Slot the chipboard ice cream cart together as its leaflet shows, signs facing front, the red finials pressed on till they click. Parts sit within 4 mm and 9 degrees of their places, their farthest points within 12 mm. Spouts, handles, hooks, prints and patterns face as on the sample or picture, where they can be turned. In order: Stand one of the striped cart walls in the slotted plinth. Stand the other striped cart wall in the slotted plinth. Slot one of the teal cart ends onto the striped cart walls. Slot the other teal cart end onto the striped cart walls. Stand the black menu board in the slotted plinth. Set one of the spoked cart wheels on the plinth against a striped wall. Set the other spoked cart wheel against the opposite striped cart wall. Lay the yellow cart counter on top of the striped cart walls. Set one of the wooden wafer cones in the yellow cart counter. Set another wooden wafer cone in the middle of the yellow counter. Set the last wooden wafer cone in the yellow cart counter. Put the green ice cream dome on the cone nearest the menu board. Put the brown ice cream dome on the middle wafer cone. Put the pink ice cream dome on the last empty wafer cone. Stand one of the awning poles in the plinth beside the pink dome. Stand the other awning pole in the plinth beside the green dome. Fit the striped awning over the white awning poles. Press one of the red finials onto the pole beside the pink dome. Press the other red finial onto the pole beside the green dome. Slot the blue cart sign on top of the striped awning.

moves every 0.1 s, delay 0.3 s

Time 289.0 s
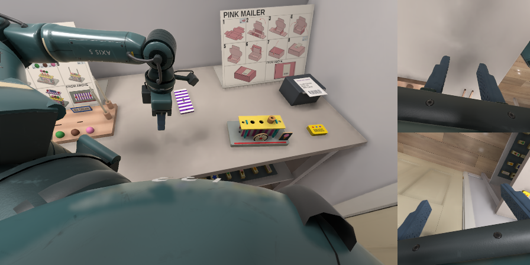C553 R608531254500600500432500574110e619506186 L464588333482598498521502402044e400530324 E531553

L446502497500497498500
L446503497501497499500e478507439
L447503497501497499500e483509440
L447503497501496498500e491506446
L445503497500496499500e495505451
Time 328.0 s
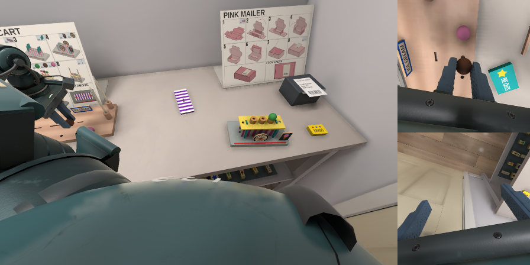C553 R608532254500600500432500574110e619506186 L389594337500600500500500400023e374543263 E531553

L554496500e503495532
L554497500
L554497500
L555497499
L554496500
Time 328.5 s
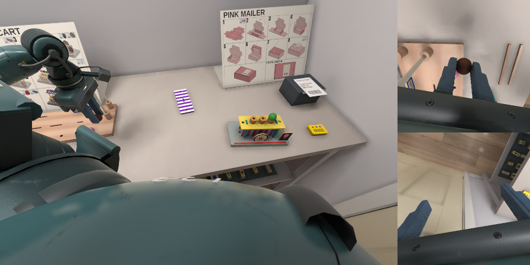C553 R608532254500600500432500574110e619506186 L418589338499600500500500400023e374541277 E531553

L554496500499500499500
L553496500
L553496501
L554496501
L554497501500500500500e544481544
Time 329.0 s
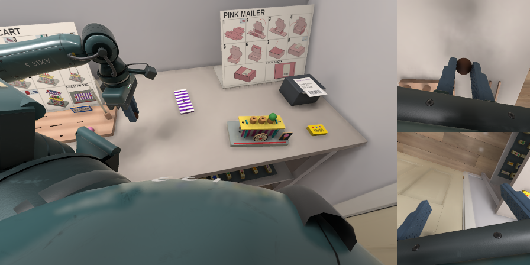C553 R608532254500600500432500574110e619506186 L448588338499600500500500400023e382533302 E531553

L554497501e548482540
L553496502e549486534
L553497501e551489529
L553496501e553491524
L554496501e554491519
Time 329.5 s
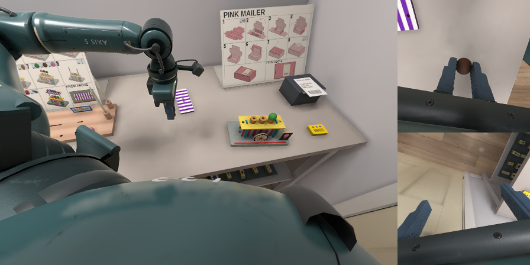C553 R608531254500600500432500574110e619506186 L478585339499600500500500400023e404524328 E531553

L554496502
L555496502
L555497501
L555497502501499500500
L555496502
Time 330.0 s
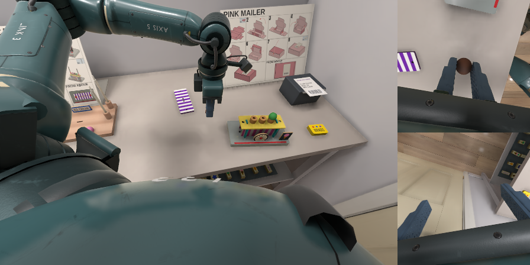C553 R608531254500600500432500574110e619506186 L508583339500600500500500400023e433519340 E531553

L554497502
L551501502
L538511502
L522519502501501499500
L508516502
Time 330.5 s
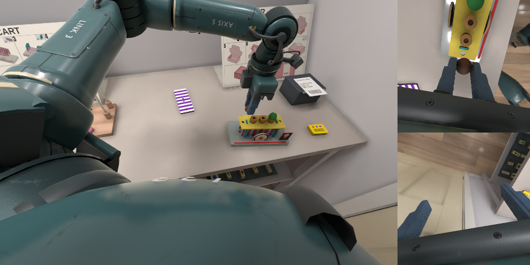C553 R608531254500600500432500574110e619506186 L538581340499600500501500400023e464519341 E531553

hold
hold
hold
L500500500
hold
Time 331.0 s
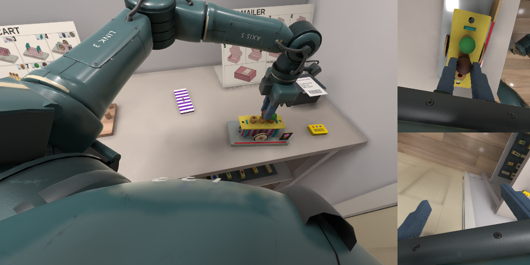C553 R608531254500600500432500574110e619506186 L550587340500600500500500400023e475523338 E531553

L500501500
L500502500
L500504500
L500505500
L500506501
L500507501
L499507500
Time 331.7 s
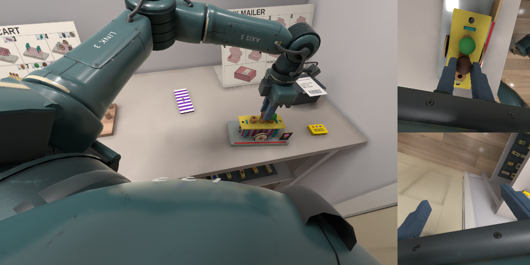C553 R608531254500600500432500574110e619506186 L550588340500600500500500400023e475523339 E531553

L499507500
L499507500
hold
hold
L499504500
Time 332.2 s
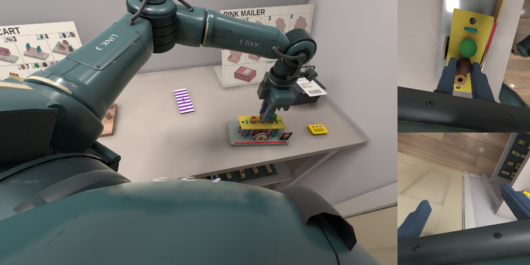C553 R608531254500600500432500574110e619506186 L550591341501600501500501400023e475525339 E531553

L500501500499500500513
hold
L500499500
hold
L500497500
L499485500
L496473500500500500510e494483500
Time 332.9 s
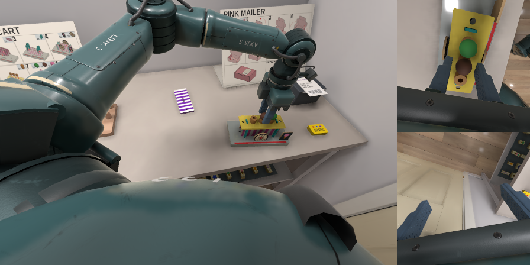C553 R608531254500600500432500574110e619506186 L550591340501600500500500400036e475525339 E531553

L481471500
L464478499
L452490499
L447500499
L445505499
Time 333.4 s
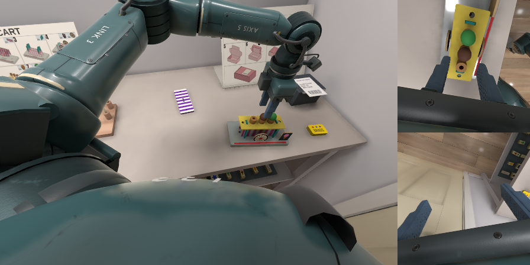C553 R608532254500600500432500574110e619506186 L546582340501600500500500400046e471519339 E531553

L445505500
L445505500
L445505499e447501490
L446505499
L447504499499500501500
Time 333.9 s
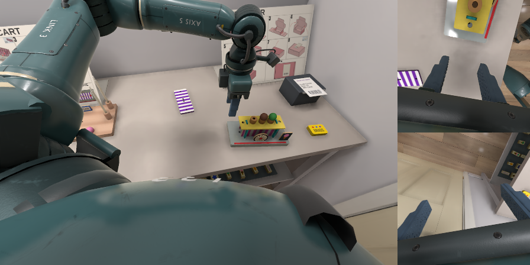C553 R608532254500600500432500574110e619506186 L518581340501600501500501400046e443518342 E531553

L447505499
L446505500
L447505500
L446505500
L447504500
